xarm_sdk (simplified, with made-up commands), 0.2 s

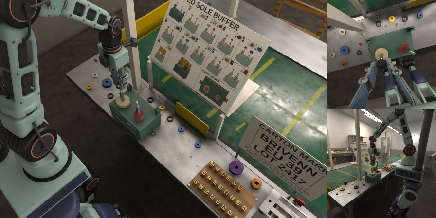R 399 110 234, 0 0 -100, 1 -100 0, 28. Base. Camera 36 -508 1060, 40 41 -82, 72 -70 0
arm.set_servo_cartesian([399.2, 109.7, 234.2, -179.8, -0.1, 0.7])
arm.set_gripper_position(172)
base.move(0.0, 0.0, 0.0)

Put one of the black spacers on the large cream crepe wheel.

arm.set_servo_cartesian([399.6, 110.1, 225.2, -179.8, -0.1, 0.7])
arm.set_gripper_position(107)
base.move(-0.1, 0.1, 0.0)
